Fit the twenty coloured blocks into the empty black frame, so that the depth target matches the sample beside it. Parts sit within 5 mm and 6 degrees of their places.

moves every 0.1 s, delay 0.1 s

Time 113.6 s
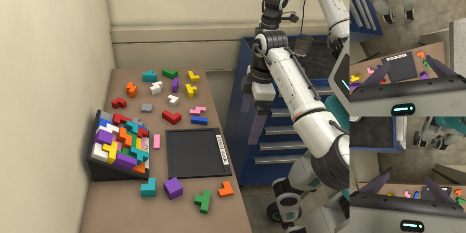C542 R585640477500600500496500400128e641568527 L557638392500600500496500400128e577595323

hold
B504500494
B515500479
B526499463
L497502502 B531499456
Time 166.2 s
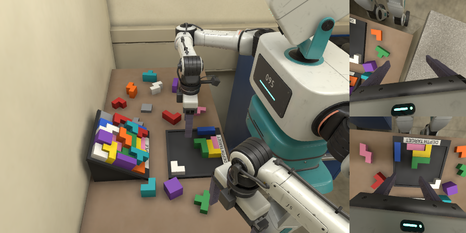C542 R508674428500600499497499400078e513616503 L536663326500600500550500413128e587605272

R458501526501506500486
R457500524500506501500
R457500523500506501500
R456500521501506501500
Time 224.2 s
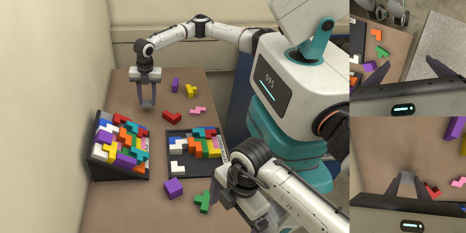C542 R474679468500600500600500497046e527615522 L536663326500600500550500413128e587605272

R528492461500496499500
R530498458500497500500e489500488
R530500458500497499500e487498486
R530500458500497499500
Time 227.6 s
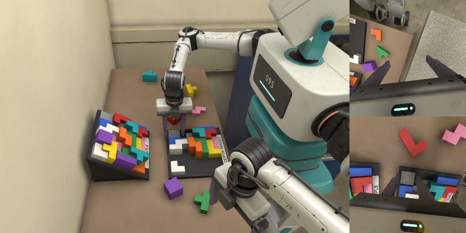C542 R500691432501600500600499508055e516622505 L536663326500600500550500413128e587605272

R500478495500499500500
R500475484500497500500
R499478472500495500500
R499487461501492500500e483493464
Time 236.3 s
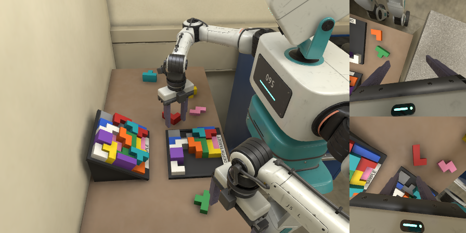C542 R501680444499600499580501560061e524615518 L536663326500600500550500413128e587605272

R499501530501488499500
R500503520501492499500
R500503511500495500500
hold
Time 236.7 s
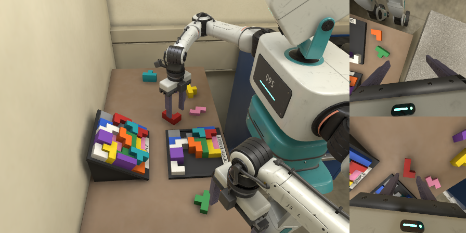C542 R501681456500600500569500572061e531615525 L536663326500600500550500413128e587605272

hold
R499500500
hold
R500503500
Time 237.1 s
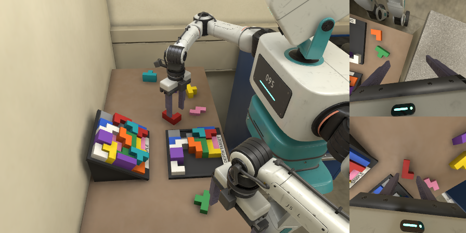C542 R501681456500600500568500573061e531615526 L536663326500600500550500413128e587605272

R500509500
R500515500
R500518500
R500516500
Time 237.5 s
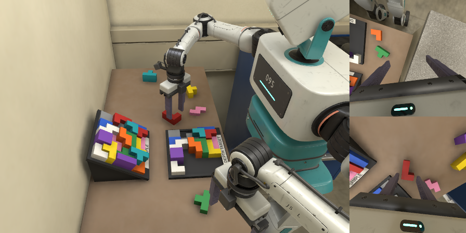C542 R501686456500600500568500573061e531617525 L536663326500600500550500413128e587605272

R500511499
R500506500
hold
hold
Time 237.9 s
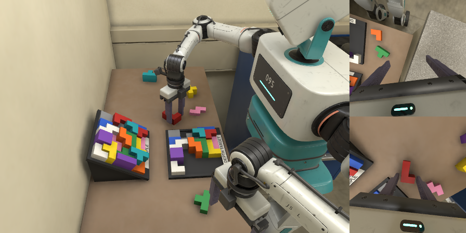C542 R501690456500600500568500573061e531618525 L536663326500600500550500413128e587605272

R500500500500500500477
hold
hold
hold
hold
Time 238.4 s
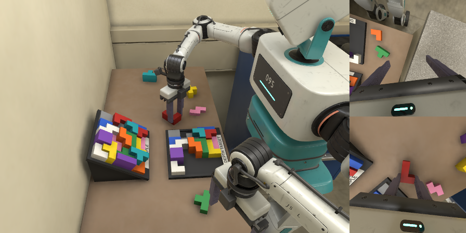C542 R501690456500600500568500573047e531618525 L536663326500600500550500413128e587605272

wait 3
R500488500500501500500
R501475499500503500500
R502466497500509500500
R502464494501516500500
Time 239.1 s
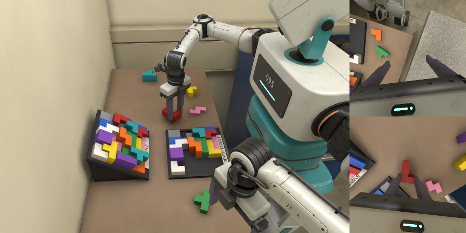C542 R501683456500600500571501570047e531615525 L536663326500600500550500413128e587605272

R503473491501524499500e490489492
R504485489500531499500
R504493488500534500500
R505498487500535500500
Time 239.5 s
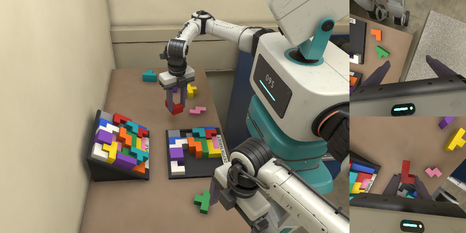C542 R503673452500600500593500536047e527612522 L536663326500600500550500413128e587605272

R505500487500535500500
R504500488500535500500
R504500488499535500500
R505500488499534500500e493497491
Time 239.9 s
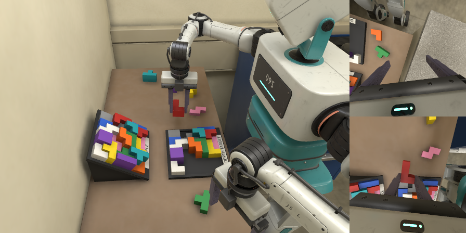C542 R505672446500600500598500483047e523613518 L536663326500600500550500413128e587605272

R505500488500534500500
R504500487500535499500
R505500488500535499500
R505500488500535500500
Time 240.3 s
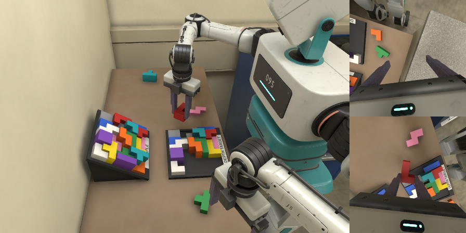C542 R507672440500600500571500430047e520613514 L536663326500600500550500413128e587605272

R505500488500535500500
R504500488499534500500
R504500489499531500500
R504500491500527500500
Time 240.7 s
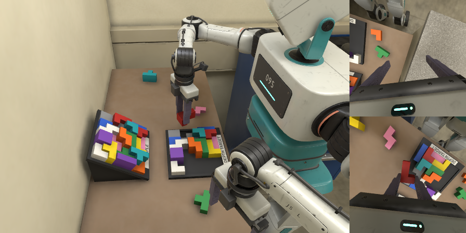C542 R509672435500600500533500406047e517613509 L536663326500600500550500413128e587605272

R502500493500519500500
R501500496500511500500e498497497
R501501498500505500500
R500502500
